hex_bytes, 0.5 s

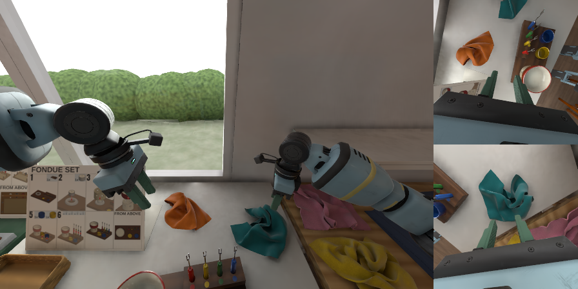R 195 398 338, -7 100 2, 37 1 93, 40. L -172 285 253, 25 97 5, 12 2 -99, 35. Base. Head 0 29. Camera 578, 0 48 88, 100 0 0

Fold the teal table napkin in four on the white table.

A89940A617C772AB9690FA9B608B0C7A27C67ED868800800800800800
